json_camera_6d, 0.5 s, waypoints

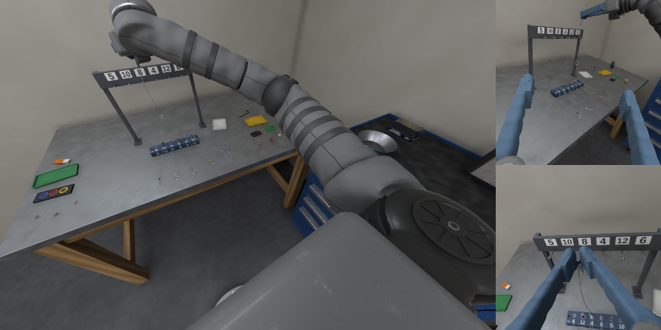R -363 -358 523, -57 -32 76, 79 -45 40, 4. L -530 43 294, 34 -62 70, 94 25 -24, 124. Camera 566, 0 -68 -73
{"right": {"position": [-0.363, -0.358, 0.523], "rotation": [-0.213, -0.830, -0.516, 0.793, -0.455, 0.405], "gripper": 0.004}, "left": {"position": [-0.530, 0.043, 0.294], "rotation": [0.030, -0.739, -0.673, 0.939, 0.252, -0.236], "gripper": 0.124}}

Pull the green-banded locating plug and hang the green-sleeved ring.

{"right": {"position": [-0.309, -0.475, 0.535], "rotation": [-0.131, -0.811, -0.570, 0.860, -0.379, 0.341], "gripper": 0.000}, "left": {"position": [-0.531, 0.043, 0.294], "rotation": [0.030, -0.740, -0.672, 0.939, 0.252, -0.236], "gripper": 0.124}}
